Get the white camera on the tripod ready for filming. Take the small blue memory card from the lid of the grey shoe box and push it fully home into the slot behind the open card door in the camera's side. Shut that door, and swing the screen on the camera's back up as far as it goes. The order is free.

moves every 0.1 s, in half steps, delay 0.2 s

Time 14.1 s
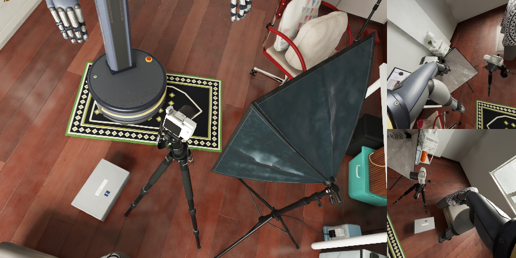C562 R440652411500600500549500413096t515488623i521606624m504606625r487607622l472604602e350593455 L548640433500600500451500587096t515512623i521394624m504394625r487393622l472396602e573634513

hold
R500502500 L500502500
R500508500e500508500 L500508500e500508500
R500516500e500516500 L500516500e500516500
R500522500e500524500 L500522500e500524500
R500528500e500530500 L500530500e500530500
R500536500e500538500 L500538500e500538500
R500544500e500542500 L500544500e500542500
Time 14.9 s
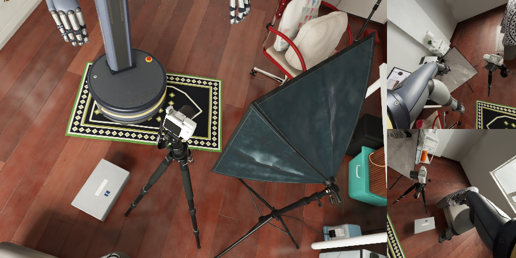C562 R440655411500600500549500413096t515488623i521606624m504606625r487607622l472604602e350596455 L548643433500600500451500587096t515512623i521394624m504394625r487393622l472396602e573637513

R500550500e500544498 L500548500e502546502
R500550500e500542498 L500550500e502546502
R500544500e500540500 L500544502e500544502
R500542502e500542500 L500542502e500542500
R500540502e500542500 L500540500e500542500
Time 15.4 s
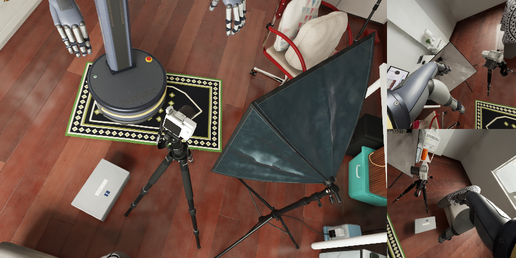C562 R440669410500600500549500413096t515488623i521606624m504606625r487607622l472604602e350610454 L548657433500600500451500587096t515512623i521394624m504394625r487393622l472396602e574651513

R500538500e500540500 L500538500e500540500
R500538500e500540500 L500538500e500538500
R500538500e500540500 L500538500e500538500
R500540500e500540500 L500540500e500540500
R500540500e500540500 L500538500e500540500
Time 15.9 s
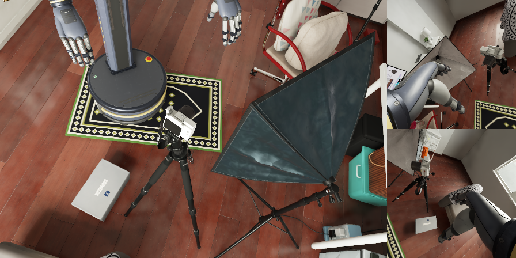C562 R440679411500600500549500413096t515488623i521606624m504606625r487607622l472604602e350619454 L548667433500600500451500587096t515512623i521394624m504394625r487393622l472396602e574660513

R500540500e500540500 L500538500e500540500
R500538500e500540500 L500538500e500540500
R500540500e500540500 L500542500e500542500
R500540502e500540500 L500542500e500542500
R500540502e500540500 L500538500e500540500
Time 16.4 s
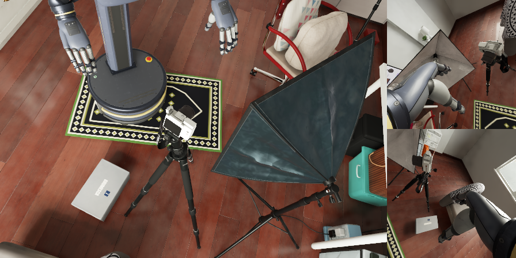C562 R440690411500600500549500413096t515488623i521606624m504606625r487607622l472604602e350630454 L548678433500600500451500587096t515512623i521394624m504394625r487393622l472396602e574671513

R500538500e500540500 L500536502e500538500
R500538500e500540500 L500538502e500538500
R500540500e500540500 L500542500e500540502
R500540500e500540500 L500540500e500540500
R500538500e500538502 L500538500e500538500
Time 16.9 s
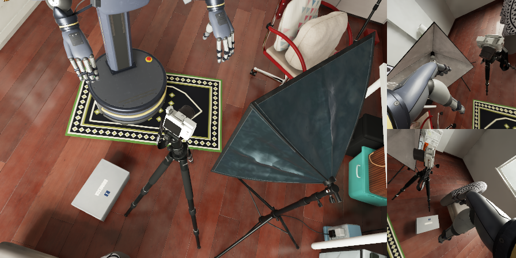C562 R440701411500600500549500413096t515488623i521606624m504606625r487607622l472604602e350641454 L548689433500600500451500587096t515512623i521394624m504394625r487393622l472396602e574682513

R500538500e500540502 L500538500e500540500
R500544500e500544500 L500544500e500544500
R500544500e500544500 L500544500e500544500
R500544500e500544500 L500544500e500544500
R500542500e500544500 L500542500e500544500
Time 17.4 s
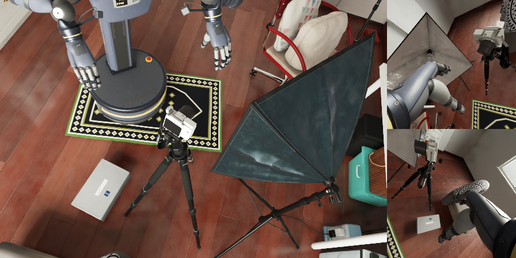C562 R440712411500600500549500413096t515488623i521606624m504606625r487607622l472604602e350652455 L548700433500600500451500587096t515512623i521394624m504394625r487393622l472396602e574693513

R500542502e500544500 L500542502e500544500
R500542502e500542500 L500542500e500544500
R500542500e500542500 L500542500e500542500
R500542500e500542500 L500540500e500542500
R500538500e500540500 L500536500e500540500
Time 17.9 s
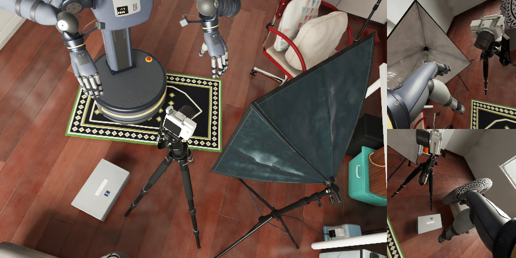C562 R440724411500600500549500413096t515488623i521606624m504606625r487607622l472604602e350664455 L548712433500600500451500587096t515512623i521394624m504394625r487393622l472396602e574705513

R500530500e500538502 L500530500e498534498
R500522500e500532504 L500524500e498526498
R500514500e500520502 L500516502e500518500
R500506500 L500508502
hold
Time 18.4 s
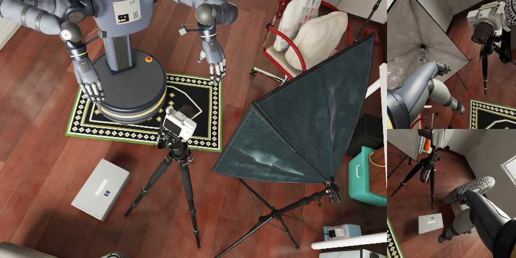C562 R440733411500600500549500413096t515488623i521606624m504606625r487607622l472604602e350674455 L548721433500600500451500587096t515512623i521394624m504394625r487393622l472396602e573714513

L500502500
hold
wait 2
R500506502 L500504500
R500512500e500512500 L500512500e500512500
R500518500e500520500 L500520500e500520500
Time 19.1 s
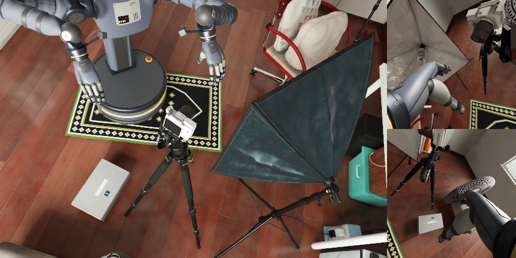C562 R440734411500600500549500413096t515488623i521606624m504606625r487607622l472604602e350675455 L548722433500600500451500587096t515512623i521394624m504394625r487393622l472396602e573716513

R500524500e500526502 L500524500e500526500
R500530500e500530500 L500528500e500530500
R500536500e500536500 L500536500e500536500
R500542500e500540500 L500542500e500542500
R500548500e500544498 L500548500e502546502
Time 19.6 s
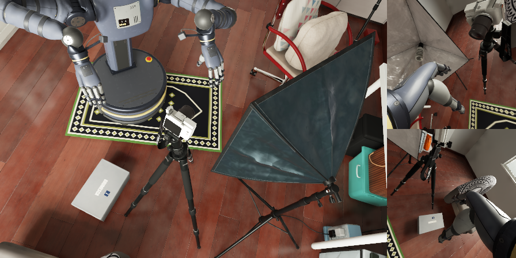C562 R440741411500600500549500413096t515488623i521606624m504606625r487607622l472604602e350683455 L548728433500600500451500587096t515512623i521394624m504394625r487393622l472396602e573723513

R500550500e500544498 L500550500e502548502
R500546500e500544498 L500548500e502546502
R500544500e500542500 L500544500e502544502
R500542500e500542500 L500540502e500542500
R500540500e500542500 L500540502e500542500
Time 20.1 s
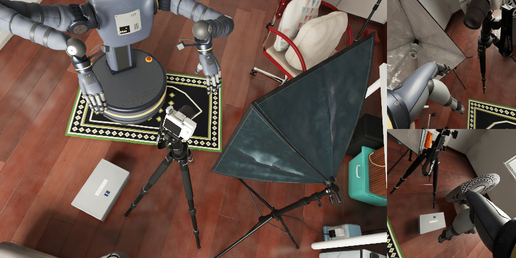C562 R440752411500600500549500413096t515488623i521606624m504606625r487607622l472604602e350692454 L548740433500600500451500587096t515512623i521394624m504394625r487393622l472396602e574733513

R500540500e500542500 L500540500e500540500
R500542500e500542500 L500542500e500542500
R500544500e500542500 L500542500e500542500
R500544502e500542500 L500544500e500544500
R500540502e500542500 L500542500e500542500
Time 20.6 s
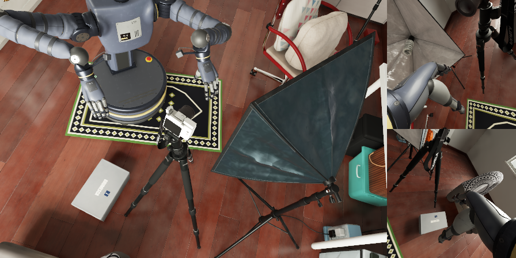C562 R440764411500600500549500413096t515488623i521606624m504606625r487607622l472604602e350704454 L548752433500600500451500587096t515512623i521394624m504394625r487393622l472396602e574745513

R500538500e500540500 L500540500e500540500
R500538500e500540500 L500538500e500538500
R500538500e500540500 L500538500e500538500
R500542500e500540500 L500542500e500542500
R500542500e500540500 L500542500e500542500
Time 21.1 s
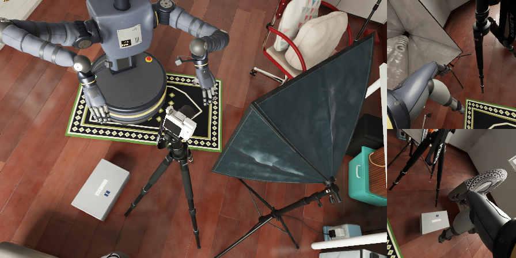C562 R440776411500600500549500413096t515488623i521606624m504606625r487607622l472604602e350717454 L548764433500600500451500587096t515512623i521394624m504394625r487393622l472396602e574758513

R500542500e500540500 L500540500e500540500
R500538500e500540500 L500538500e500540500
R500538500e500540500 L500538500e500540500
R500538500e500540500 L500538500e500540500
R500538500e500540500 L500538500e500540500
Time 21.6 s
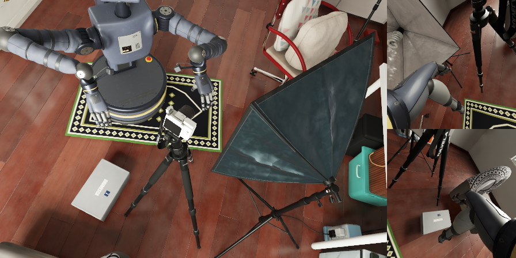C562 R440787411500600500549500413096t515488623i521606624m504606625r487607622l472604602e350728454 L548775433500600500451500587096t515512623i521394624m504394625r487393622l472396602e574769513

R500538500e500540500 L500538500e500540500
R500542500e500540500 L500542500e500540502
R500542500e500540500 L500540500e500540502
R500542500e500540500 L500540502e500542500
R500538500e500540500 L500538502e500540500
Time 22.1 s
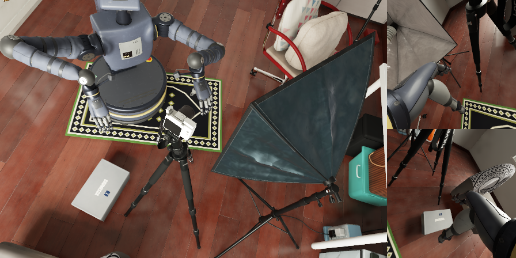C562 R440798411500600500549500413096t515488623i521606624m504606625r487607622l472604602e350739454 L548786433500600500451500587096t515512623i521394624m504394625r487393622l472396602e574780513

R500538502e500540500 L500540500e500540500
R500540502e500540500 L500540500e500540500
R500540500e500540500 L500540500e500540500
R500538500e500540500 L500538500e500538500
R500540500e500540500 L500540500e500540500
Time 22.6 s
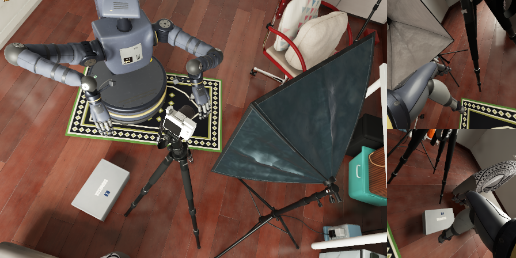C562 R440808411500600500549500413096t515488623i521606624m504606625r487607622l472604602e350748454 L548796433500600500451500587096t515512623i521394624m504394625r487393622l472396602e574789513

R500540500e500540500 L500540500e500540500
R500540500e500540500 L500540500e500540500
R500538500e500540500 L500538500e500540500
R500538500e500540500 L500540500e500540500
R500538500e500540500 L500540500e500540500
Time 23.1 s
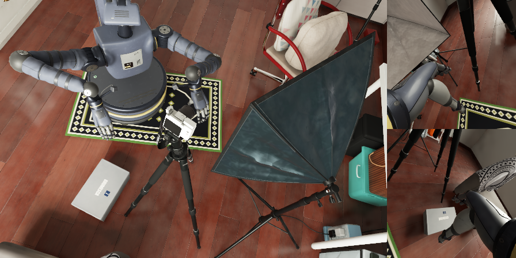C562 R440820411500600500549500413096t515488623i521606624m504606625r487607622l472604602e350761454 L548808433500600500451500587096t515512623i521394624m504394625r487393622l472396602e574802513

R500536500e500538502 L500536500e500538500
R500532500e500538504 L500530500e498534498
R500524500e500532502 L500524500e498528498
R500516500e500522502 L500518500e500520500
R500510500e500512500 L500510500e500512500
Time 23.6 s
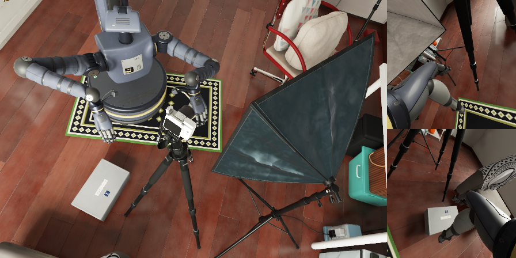C562 R440829411500600500549500413096t515488623i521606624m504606625r487607622l472604602e350770455 L548817433500600500451500587096t515512623i521394624m504394625r487393622l472396602e573810513

hold
hold
hold
hold
R497498492498502498500
R494494481495504493500
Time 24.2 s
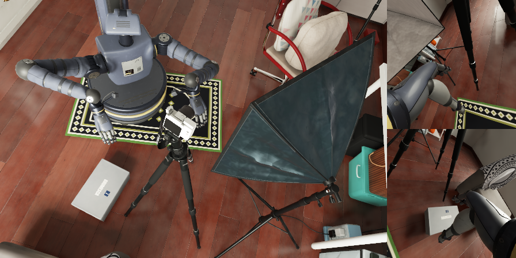C562 R440831411500600500549500413096t515488623i521606624m504606625r487607622l472604602e350773455 L548819433500600500451500587096t515512623i521394624m504394625r487393622l472396602e573813512

R491492467493506491500e487506507
R486488457489508489500e487506509
R479484444485510485500e481514510
R472482433483512482500e477520512
R464480427480514480500e475526512
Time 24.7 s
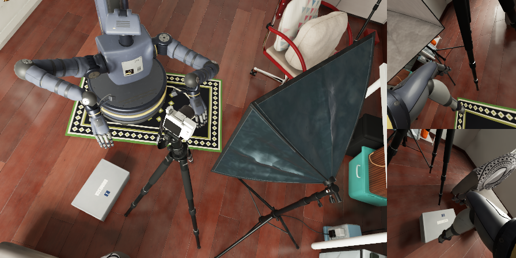C562 R437829402508599493544490411096t515488623i521606624m504606625r487607622l472604602e348774456 L548819433500600500451500587096t515512623i521394624m504394625r487393622l472396602e573813512

R457480422478514480500e471532513
R447482417476512480500e471536513
R441488416476512480500e471542511
R435492418474512482500e471548509
R432502424473508484500e473550510
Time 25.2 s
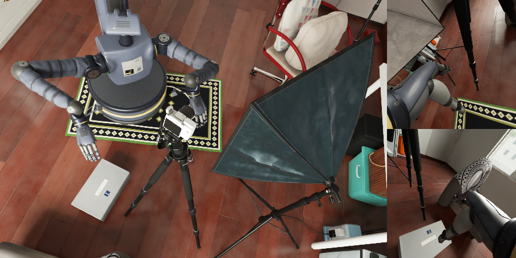C562 R427824380524593472529466411096t515488623i521606624m504606625r487607622l472604602e341782459 L548819433500600500451500587096t515512623i521394624m504394625r487393622l472396602e573813512

R434514430475504486500e477552506
R439526436477502488500e480560500
R447540443479498492500e482564498
R458550450481494492500e489572491
R474554456483490490500e493574487
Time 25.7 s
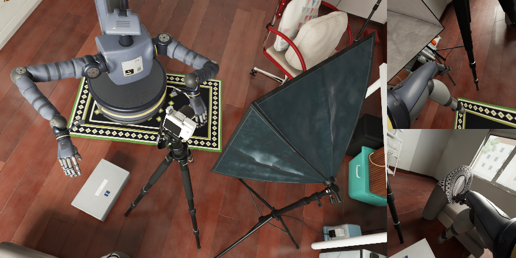C562 R409828358536579450518442421096t515488623i521606624m504606625r487607622l472604602e333799461 L548819433500600500451500587096t515512623i521394624m504394625r487393622l472396602e573813512

R491556461485484491500
R511562467489480491500
R532570475493474493500
R552576482498470498500
R567580492504466504500e536552455
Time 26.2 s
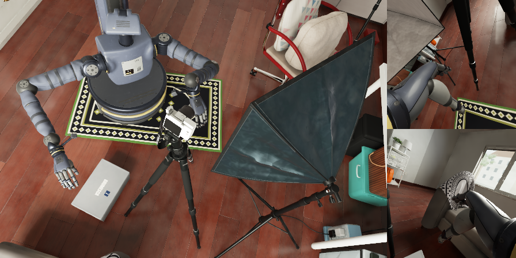C562 R409844348551569449525431432096t515488623i521606624m504606625r487607622l472604602e335819455 L548819433500600500451500587096t515512623i521394624m504394625r487393622l472396602e573813512

R582586501507460511500
R582596509512460519500
R571582514512462523500
R563580516513464529500
R551576515513468533500
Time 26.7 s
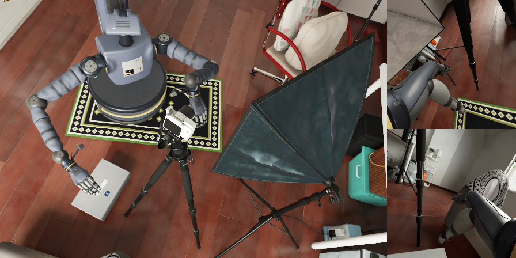C562 R427865350557577471552439440096t515488623i521606624m504606625r487607622l472604602e344828444 L548819433500600500451500587096t515512623i521394624m504394625r487393622l472396602e573813512

R537564513513472537500
R521554510513478539500
R508544503511482539500
R498534498507486537500
R492524495505490535500
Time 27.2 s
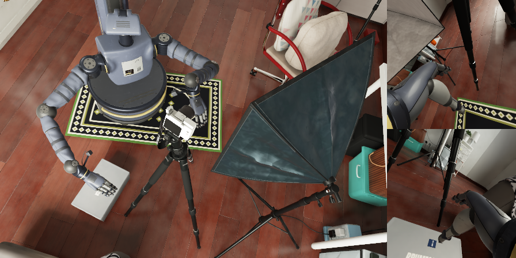C562 R437885354530595496584472453096t515488623i521606624m504606625r487607622l472604602e361827430 L548819433500600500451500587096t515512623i521394624m504394625r487393622l472396602e573813512

R489514493503494530500
R487508491504496526500
R487506493502498520500
R490502495501500514500e510484495
R494500495499500508500e508486495
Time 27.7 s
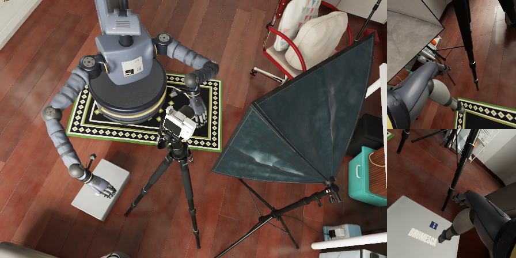C562 R433889352503600500591497458096t515488623i521606624m504606625r487607622l472604602e369823426 L548819433500600500451500587096t515512623i521394624m504394625r487393622l472396602e573813512

hold
hold
hold
Rm500498500
Ri498500500m500481499r500489501l500498501
Ri496500500m500456485r500458494l502476507
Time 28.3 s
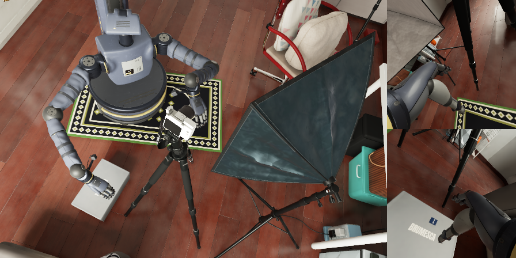C562 R432889352500600500591500458096t515488623i521606624m504606625r487607622l472604602e370821425 L548819433500600500451500587096t515512623i521394624m504394625r487393622l472396602e573813512

Ri495500500m502444462r502436467l506446496
Ri496500500m502457456r503447447l507438468
Rm502480467r502475452l504460454
Rl502486464
Rm500498493r500500493
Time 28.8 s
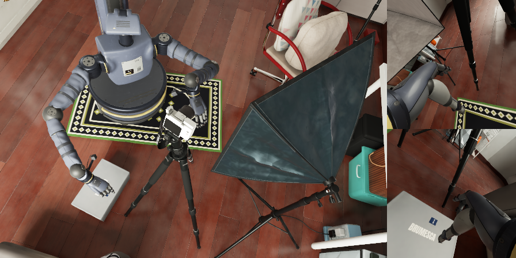C562 R432889352500600500591500458072t515488623i516605624m506544582r490540574l478539578e370821425 L548819433500600500451500587096t515512623i521394624m504394625r487393622l472396602e573813512

Rt500501500i500497501m500500495r500500497l501501493
R500506500t500509501i500486501
R498516498t500512501i500484499r500500499
R498528496t500514500i500486496
R496534496t500512494i500488485
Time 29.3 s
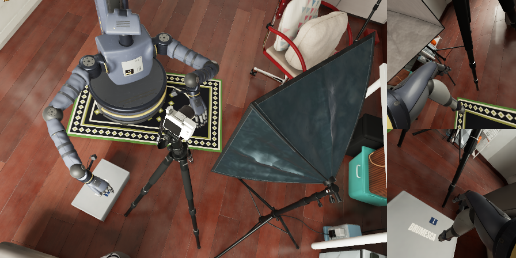C562 R432891352500600500591500458058t515495624i515593625m506544574r490540566l479539560e370822425 L548819433500600500451500587096t515512623i521394624m504394625r487393622l472396602e573813512

R496538496t500513487i501488484
R499538494500502500500t501512484i501490488
R499540494t501511487i501492495
R497538494t500506493i500497499
R496540496i500497500
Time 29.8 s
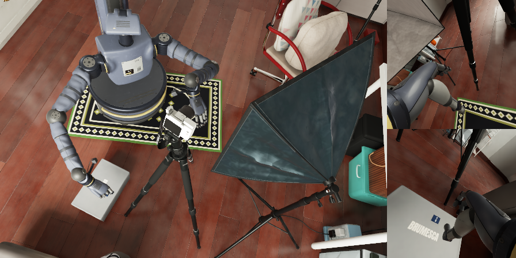C562 R431901350500600500590500457029t516515609i516575608m506544574r490540566l479539559e373828424 L548819433500600500451500587096t515512623i521394624m504394625r487393622l472396602e573813512

R496540496t500502500
R498536496t501505499i501495498m500500499r500500499l500500499
R498532496t500503500i500499500m501500500r500501500l500499500
R498530498t500503499i501496499r500500499
R500528500t500507498i501492498m500500497r500501498l500500498
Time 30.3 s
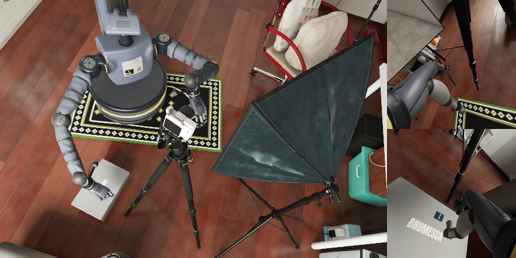C562 R430911349500600500590500457021t517521606i517570607m506544574r490540566l479539559e377833424 L548819433500600500451500587096t515512623i521394624m504394625r487393622l472396602e573813512

R500524500t500501500i500499500m499500500r500500501l501500500
R500518500t500499501i499504501r500500501
R500512500m500500502
Rl500500501
hold
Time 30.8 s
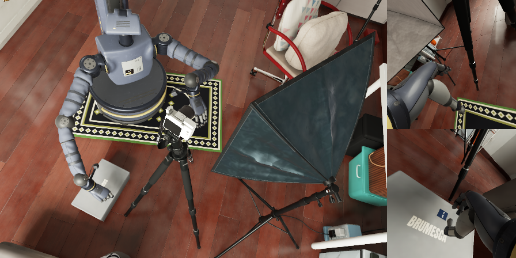C562 R430917349500600500590500457018t516523606i517570607m506543573r490540566l479539559e380837424 L548819433500600500451500587096t515512623i521394624m504394625r487393622l472396602e573813512

hold
R498506500
R500514500
R500520500
R500522498
R500520498
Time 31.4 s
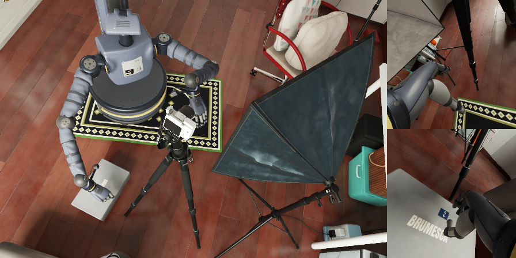C562 R430920349500600500590500457020t516522606i517572608m506544574r490540566l479539560e382840424 L548819433500600500451500587096t515512623i521394624m504394625r487393622l472396602e573813512

R500516500
R500514500
R500512500
R500510500
R500508500
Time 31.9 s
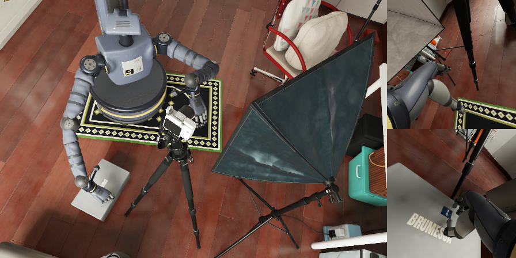C562 R430924348500600500590500457020t516522606i517572608m506544574r490540566l479539560e385842424 L548819433500600500451500587096t515512623i521394624m504394625r487393622l472396602e573813512

hold
hold
Rt501505500i500496501
hold
hold
Ri501495500
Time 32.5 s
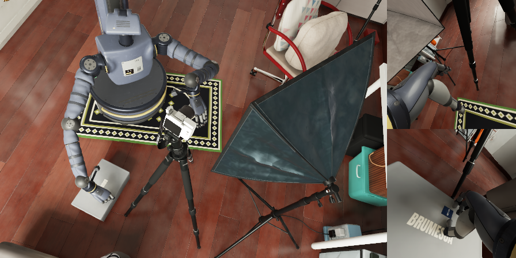C562 R430925348500600500590500457018t517524606i517570607m506544574r490540566l479539560e386844424 L548819433500600500451500587096t515512623i521394624m504394625r487393622l472396602e573813512

Rt500501500
Rt500501500i500495500 L500500500
R500504502t500502500i500496501
Rt500503500i500496501
Rt500504500i500496500
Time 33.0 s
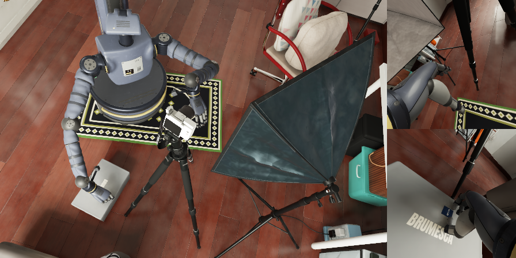C562 R430925348500600500590500457011t517528606i518564607m506544574r490540566l479539560e386844424 L548819433500600500451500587096t515512623i521394624m504394625r487393622l472396602e573813513

Rt500501499i500499499l500500499
R498506502t501503498i501497498m500500497r500500497l501500498
Rl501500497
Rt501504499i501495499m500500497r500500497
Rt500503499m500500497r500500497l501500497
hold
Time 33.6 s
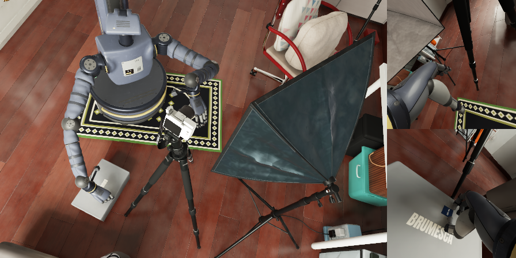C562 R430925348500600500590500457010t518529606i518564607m506544571r490540564l479539557e386844424 L548819433500600500451500587096t515512623i521394624m504394625r487393622l472396602e573813513

Rm500500497r500500497l500500498
Rm500500497r500500497l500501498
R500502502t500506497i501493497m500500497
R500494502t500507497i501491497m500500497r500501498l500501498
R500488502i501491496m500500497r500501498
R500482500t500508496m500501498l500501498
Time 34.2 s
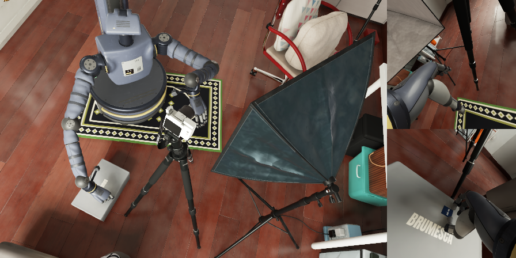C562 R430925348500600500590500457010t518529607i518564608m506544567r490540559l479540554e386843424 L548819433500600500451500587096t515512623i521394624m504394625r487393622l472396602e573813513

R500482500m500501498r500501498
R498480500
R500482500
R500482500r499501499l500501499
R500486500
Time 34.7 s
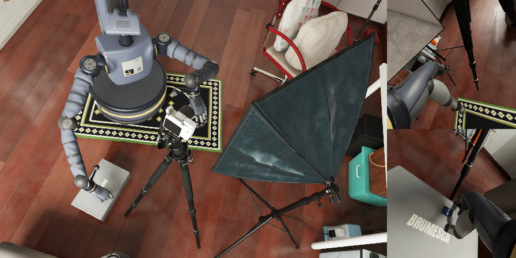C562 R430920349500600500590500457010t518529607i518563608m506545563r490541557l478541551e382840424 L548819433500600500451500587096t515512623i521394624m504394625r487393622l472396602e573813513

hold
hold
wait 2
R500498500 L500498500
R500494500 L500494500
R500486500e500486500 L500488500e500488500
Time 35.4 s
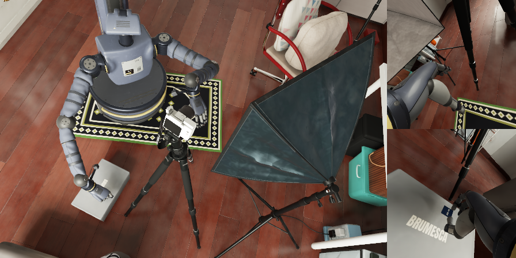C562 R430918349500600500590500457010t518529607i518563608m506545563r490542556l478542551e381839424 L548819433500600500451500587096t515512623i521394624m504394625r487393622l472396602e573813513

R500480500e502478500 L500480502e502480502
R500474500e502472500 L500474502e502472502
R500470500e500468500 L500470500e500468500
R502460500e498462500 L500462500e500464500
R500454500e498458500 L500456500e498460498
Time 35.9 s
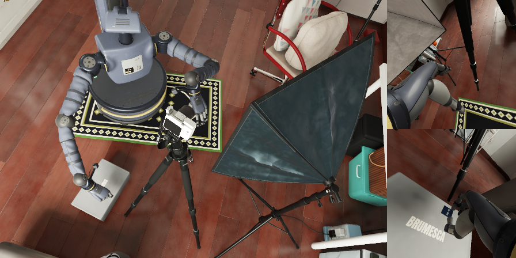C562 R430913349500600500590500457010t518529607i518563608m506545563r490542556l478542551e381832423 L548814433500600500451500587096t515512623i521394624m504394625r487393622l472396602e573807513

R500450500e498454500 L500450500e498454498
R500450500e498452500 L500450500e498452498
R500450500e498452500 L500450500e500452500
R500452500e498454500 L500452500e500454500
R500456500e500456500 L500456500e500456500
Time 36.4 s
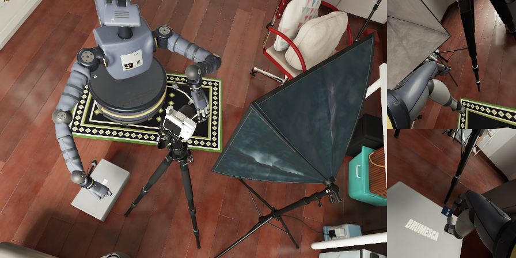C562 R430900349500600500590500457010t518529607i518563608m506545563r490542556l478542551e381820423 L548802433500600500451500587096t515512623i521394624m504394625r487393622l472396602e573795512

R500460500e502458500 L500460500e500458500
R500456500e500456500 L500456500e500456500
R500458500e500458500 L500458502e500458500
R500460500e500460500 L500460502e500462500
R500460500e500460500 L500460500e500460500
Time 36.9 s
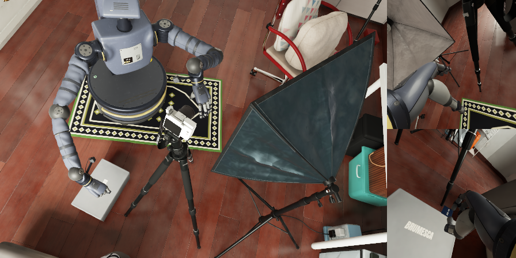C562 R430889349500600500590500457010t518529607i518563608m506545563r490542556l478542551e381810423 L548791433500600500451500587096t515512623i521394624m504394625r487393622l472396602e573785512

R500460500e500460500 L500460500e500458500
R500460500e500462500 L500460500e500460500
R500462500e500462500 L500462500e500462500
R500462502e500462500 L500460500e500462500
R500460500e500460500 L500460500e500460500
